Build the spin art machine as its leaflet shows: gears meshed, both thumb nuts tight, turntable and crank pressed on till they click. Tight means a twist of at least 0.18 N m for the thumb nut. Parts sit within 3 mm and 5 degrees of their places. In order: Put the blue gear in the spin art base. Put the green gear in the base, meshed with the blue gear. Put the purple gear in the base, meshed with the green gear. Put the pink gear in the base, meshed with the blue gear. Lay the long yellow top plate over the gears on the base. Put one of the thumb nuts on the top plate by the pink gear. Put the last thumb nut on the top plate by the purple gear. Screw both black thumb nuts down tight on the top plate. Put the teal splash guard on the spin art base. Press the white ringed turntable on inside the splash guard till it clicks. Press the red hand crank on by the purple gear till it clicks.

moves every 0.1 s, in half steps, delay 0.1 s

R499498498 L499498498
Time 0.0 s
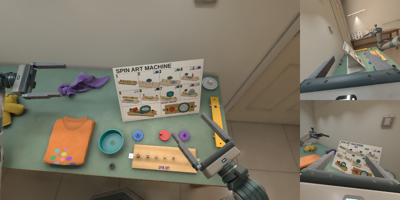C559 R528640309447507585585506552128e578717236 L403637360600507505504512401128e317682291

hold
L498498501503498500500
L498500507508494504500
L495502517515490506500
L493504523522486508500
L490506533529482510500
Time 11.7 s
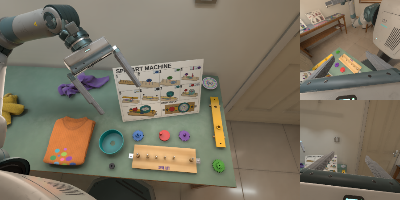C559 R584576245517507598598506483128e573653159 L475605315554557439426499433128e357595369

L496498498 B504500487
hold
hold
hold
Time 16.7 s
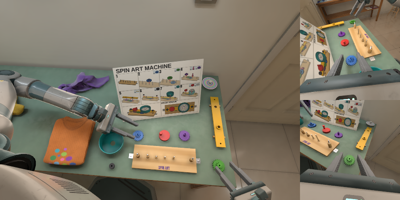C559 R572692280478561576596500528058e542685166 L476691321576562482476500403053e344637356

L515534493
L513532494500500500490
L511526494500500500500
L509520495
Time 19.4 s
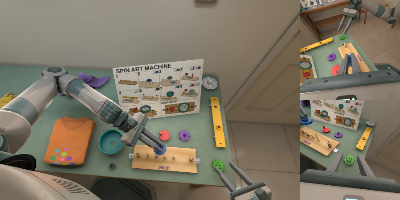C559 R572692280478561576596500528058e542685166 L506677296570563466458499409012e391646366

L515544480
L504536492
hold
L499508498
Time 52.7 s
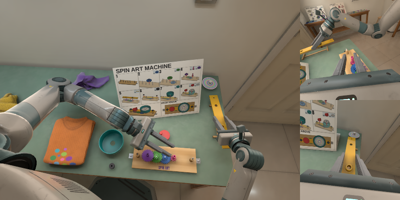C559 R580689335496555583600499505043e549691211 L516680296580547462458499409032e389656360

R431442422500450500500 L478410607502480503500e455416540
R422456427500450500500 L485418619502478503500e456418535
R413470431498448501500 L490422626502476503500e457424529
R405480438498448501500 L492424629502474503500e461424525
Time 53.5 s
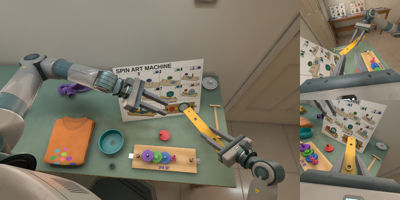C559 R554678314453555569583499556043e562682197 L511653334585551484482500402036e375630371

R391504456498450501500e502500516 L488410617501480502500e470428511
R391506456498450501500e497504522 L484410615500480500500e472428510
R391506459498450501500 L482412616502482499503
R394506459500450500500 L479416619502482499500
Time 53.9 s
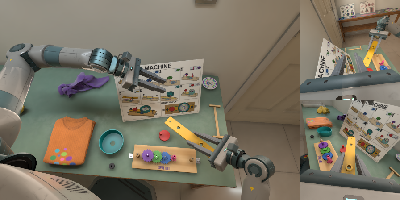C559 R537679307436556554564500577043e562682198 L509639353586551494493500400036e370619373

R395506458500450500500 L476426624500484500500
R400506454500450500500 L471440628501484502500
R406506452500450500500 L467462633500486503500
R413508451500452500500 L463484637501488504500
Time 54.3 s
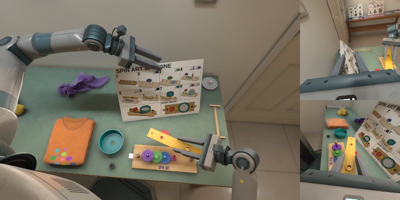C559 R520681300424556534541500591043e562682202 L506628374586552502502500400039e365610373

R427514456500454500500 L461512635501490504500
R445522462500456500500e509492531 L461534631501490504500e486506496
R464528470498464501500e516486520 L462560619499490506503e491516495
R482528484e515488509 L463580608499490506500e496524495
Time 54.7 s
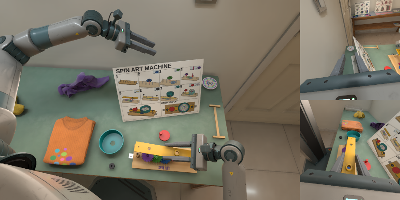C559 R508683294418556513516499599043e562682207 L500630396584554506508500400039e362609372

R493522491 L468602589499490506500
L474618567501488504500
L481630541501488504500
L487636523502488503500
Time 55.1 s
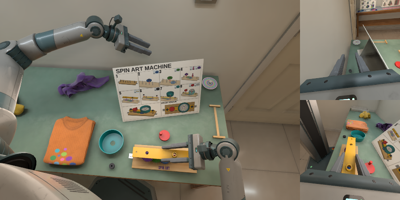C559 R507687292417555508509500600043e563681208 L495647410582556510513499401042e361614371

L495640509501488502503
L501642504500488500500
L507638505502488499500e517560489
L509628508502490499500
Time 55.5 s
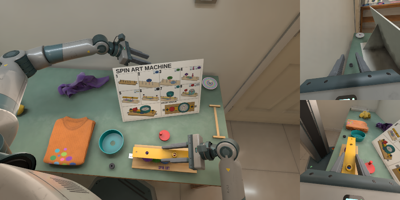C559 R507687292417556508509500600043e563681208 L494670412581557516519500402045e361624369

L510614510502492499500
L511596511502494499500
L509574511502494499500
L506550508
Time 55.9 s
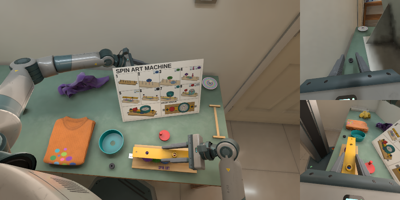C559 R507687292417556508509500600043e563681208 L496688414580556519523500403045e365633368

L504530505
hold
hold
hold
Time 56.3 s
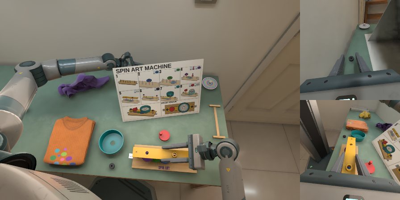C559 R507687292417556508509500600043e563681208 L497693415580556521525500403045e367636367

hold
R500506497
R501512494
R501516494
R499514496
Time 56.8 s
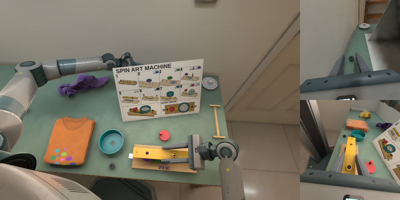C559 R507688292417556508509500600043e563681208 L497694415580556521525500403045e367636367

R500510497
hold
hold
hold
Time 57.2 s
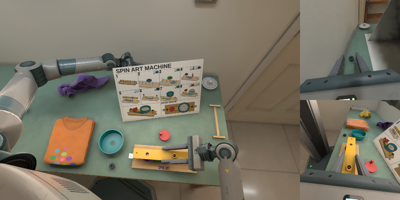C559 R507690292417556508509500600043e563682207 L497694415580556521525500403045e367636367

hold
R499502498
R499506498
R499508498
R502508499
R502506499
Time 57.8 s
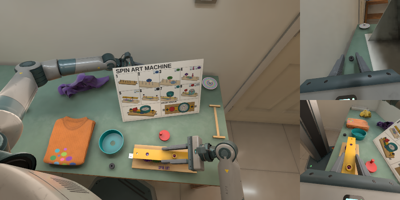C559 R507691292417555508509500600043e562682206 L497694415580556521525500403045e367636367

hold
R499500498
hold
hold
R499506498 L503504498
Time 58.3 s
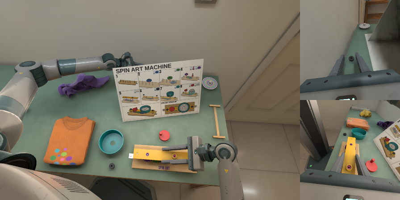C559 R507692292417556508509500600043e562682206 L497694415580556521525500403045e367636367

R502512499 L506512498
R502518499 L513524497
R502518499 L517532499
R500514500 L520536499
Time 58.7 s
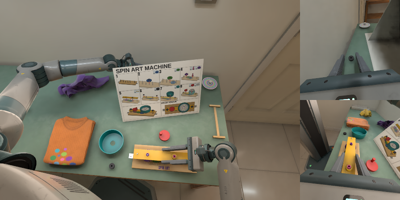C559 R507694292417555508509500600043e562682206 L498696416580556521525500403045e368637367

L518532501500498500497
L514526502
L510522500
L507514499
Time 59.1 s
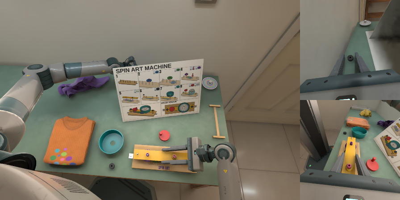C559 R507695292417555508509500600043e561683205 L501702416580556521525500403042e372641366

hold
hold
L499498498500500500460
L499498498500500500460
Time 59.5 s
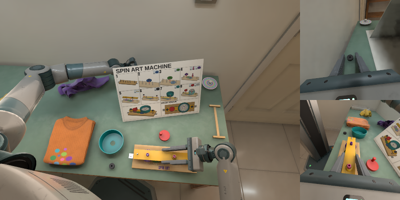C559 R507695292417555508509500600043e561683205 L501703416580556521525500403042e374642366

L499498498500500500460
hold
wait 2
R499504498500500497519
hold
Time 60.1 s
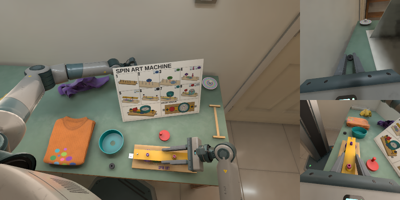C559 R507695292417555508509500600043e561683205 L501703416580556521525500403025e374642366

R499502498
hold
R503492498 L500492497
R508482497 L498480497
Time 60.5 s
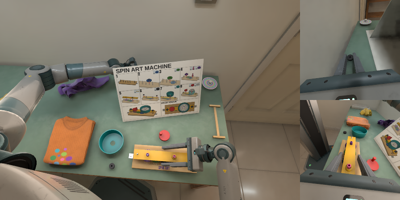C559 R507695292417556508509500600062e561683205 L501703416580556521525500403025e374642366

R517462499500504500500 L493456495
R530438502500508500500 L488430492e477462510
R546418520500518500500 L480402485500504500500
R562406543500528500500e533470520 L475378479500506500500
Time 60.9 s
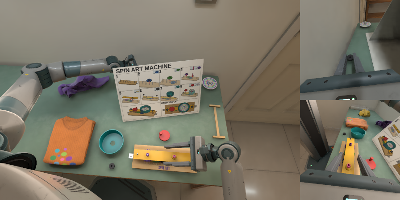C559 R509691292418556509511500599062e563681205 L501698416580556521526500403025e371639367

R573408570500538500500e532472531 L470364475498510501500
R579414590500544500500e529474540 L475354474498512501500
R582424604500548500500e526476546 L481350476500516500500
R582432611502550499500 L492350481500518500500
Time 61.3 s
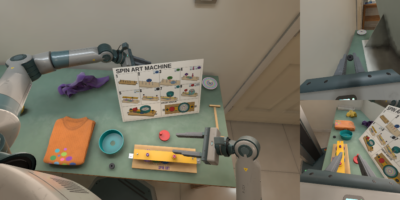C559 R522675303422556526532500595062e569676209 L496675412581557518521500402025e364628369

R581438612502552499500 L505348483499518498500
R579442613502552499500 L518350481499518498500
R577446610502552499500 L528356468500518500500
R574452607502550499500e505484555 L536364446500518500500
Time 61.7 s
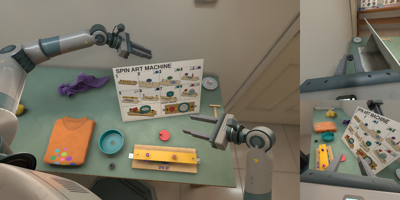C559 R535665322432557547557500582062e573672217 L497651410582556509512500401025e362618371

R568456596502548499500e503486552 L545380421500518500500
R560462582500542500500e500488548 L547400399500516500500
R548470564500534500500 L548424380500514500500
R533480545500522500500 L548444368500512500500
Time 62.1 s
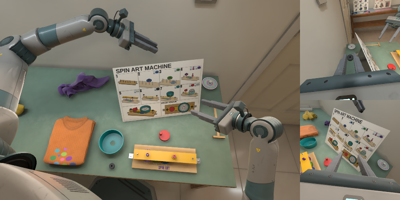C559 R546658337446557562576500565062e574669225 L504632398583556502502500400025e367610374

R518486526502514499500 L550468361500510500500e537478511
R510492513 L551488358500510500500
L552510359499510498500
L550532361
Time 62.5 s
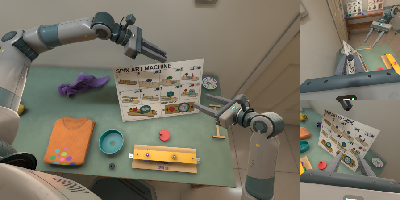C559 R550656342451557566581500559062e574668229 L512627376582557497497500400025e372606375

L550550366499508498500
L549566372500508500500
L547574376500510500500
L547580379500512500500e573562496
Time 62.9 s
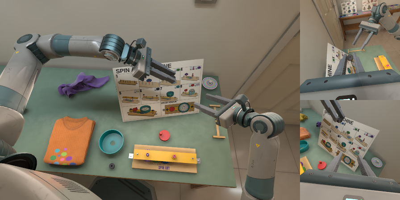C559 R550656342452557566581500559062e574668229 L520634357582556494493500400025e382611377

L545580380499514498500e574566490
L547580379499516498500e576568486
L546578377499518498500e579570481
L548574373500522500500e582568478
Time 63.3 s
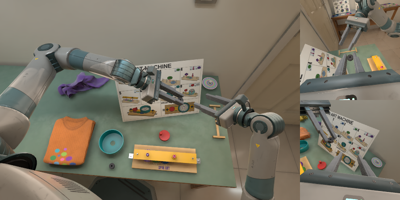C559 R550656342452557566581500559062e574668229 L528649335582556487485499401025e394621375

L545568370500524500500e587560475
L545564367500526500500e589552473
L543564367500528500500
L540568367500528500500
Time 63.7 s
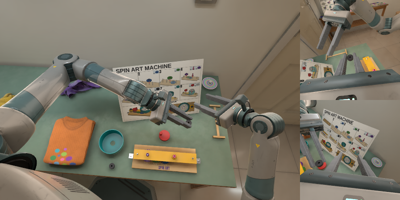C559 R550656342452557566581500559062e574668229 L536661314579556476472499404025e408632372

L534574376502526499500
L527584389500522500500
L517586412500516500500e540560461
L506584437500510500500e521554465
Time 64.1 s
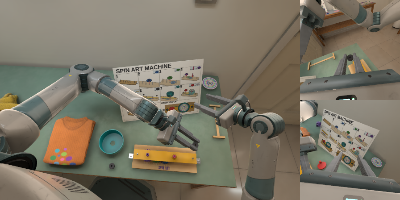C559 R550656342452557567581500559062e574668229 L542673295575557466458500409025e420641365

L499568460
L496550475
L496532488
hold
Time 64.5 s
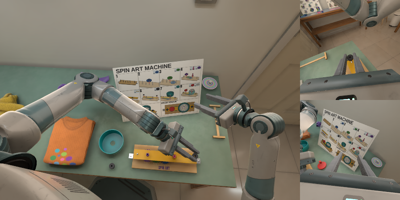C559 R550656342452557567581500559062e574668229 L543684288574556463456500410025e423649360

hold
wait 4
R496498501
hold
hold
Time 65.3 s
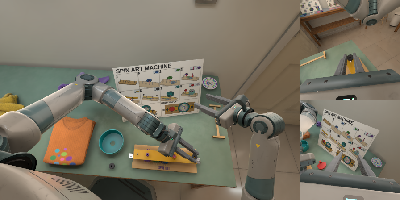C559 R550656342452557567581500559062e574668229 L543686288574557463456500410025e422651359

L499504498
L500508500
L499514498
L497514500
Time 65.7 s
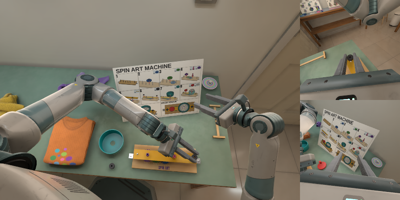C559 R550656342452557567581500559062e574668229 L543687288574557463456500410025e422651359

L497514500
L497512500
hold
hold
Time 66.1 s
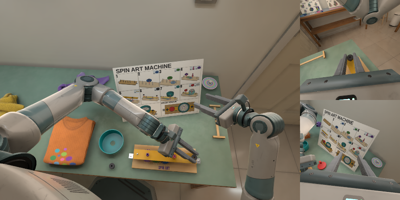C559 R550656342452557567581500559062e574668229 L543688288574556463456500410025e422653359

hold
L498506501
L498502501
L500500500501500502500
L502500499
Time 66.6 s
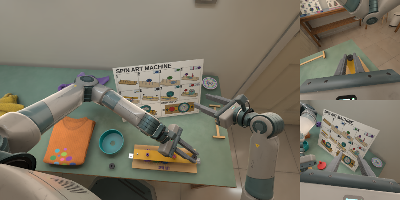C559 R550656342452557567581500559062e574668229 L543688288574556463456500410025e422653359

hold
L501502502
L498502504
hold
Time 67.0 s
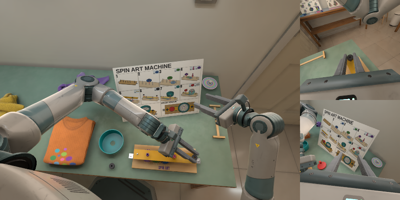C559 R550656342452557567581500559062e574668229 L543688288574556463455500410025e422653358

L492502503
hold
L492502499
L493502498
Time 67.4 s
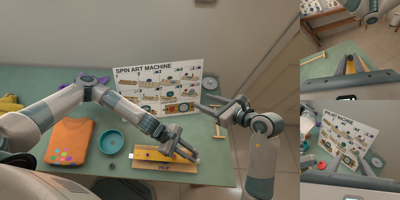C559 R550656342452557567581500559062e574668229 L543688288574556463455500410025e421653359

L493502495
L498502494
L501500494
hold
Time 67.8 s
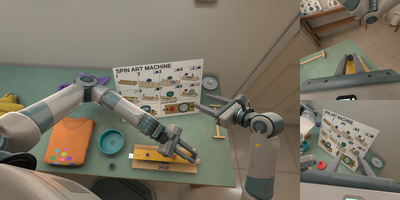C559 R550656342452557567581500559062e574668229 L542689288574556463456500410025e421653358

L503496498
L504496499
L503498500
L500498500
L500502500
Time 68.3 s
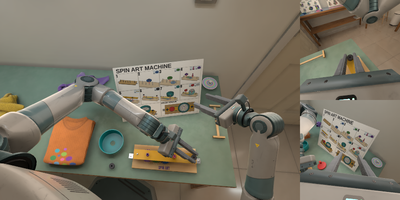C559 R550656342452557566581500559062e574668229 L543689288574557463456500410025e422653358

L500504500
Le501498502
L500502500
hold
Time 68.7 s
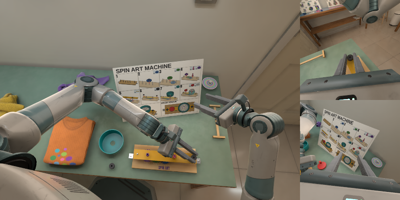C559 R550656342452557567581500559062e574668229 L543689288574557463455500410025e422653358

hold
L499504498
L499506498
L499508498
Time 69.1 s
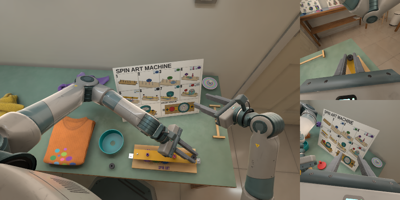C559 R550656342452557567581500559062e574668229 L543690288574556463455500410025e422653359

hold
hold
L499502498500500500518
hold
hold
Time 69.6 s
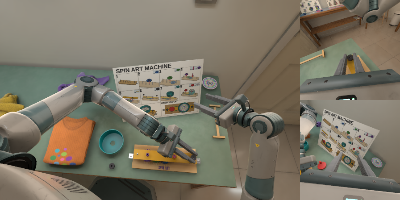C559 R550656342452557567581500559062e574668229 L542690288574556463456500410030e421653358

hold
R496496495499500498500 L497496500
R494500487495498497500 L493488501
R492506473491496492500 L485476504500502500500
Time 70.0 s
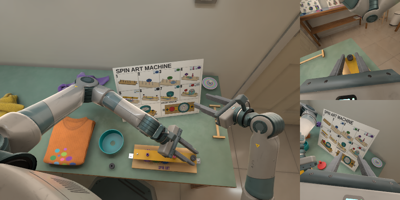C559 R550656342452557567581500559062e574668229 L543691288574556463455500410043e421654358

R486514450480492485500 L468456508501508502500
R481518428473490478496 L446442509502516503500e480418552
R479524412466486473500 L413442505504528505500
R481524405464486470495 L381452505505538506500
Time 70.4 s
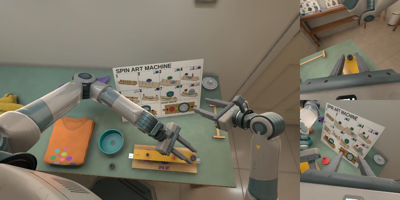C559 R548658336454566560579500562058e577665227 L539685289572557461453500412043e419648362

R481526402462484469500 L359466502505542509500
R480526401463484466495e547434491 L348478501505544509500e424374555
R481528398463484466500e554418485 L344488499506544508500e421388542
R482530397464484465495e559406481 L342496497506544508500
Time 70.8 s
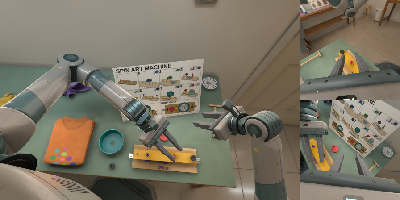C559 R545663320463583542574499568048e584657226 L519679289561561449435501424043e409629372

R482534394466484466500e552408485 L344502496506544508500
R484538396466484466500e544414491 L343506494506544508500
R483546398467484465500e534422501 L343510494508544507500
R487554406467484465500e526434513 L341514493509544505500
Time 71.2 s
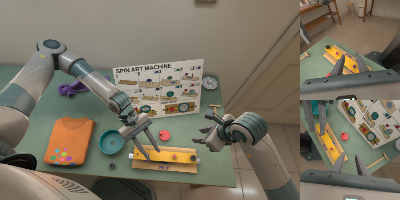C559 R543668304478595522567499574043e592642222 L494679289545565439419501441043e395616376

R489560422472486468500e516452518 L341522493509546505500
R495562443476488473500e509468524 L343526492509546505500
R496552465484492482500e505482519 L352534490509546505500
R499540483490496490500e503488513 L365542487509544505500
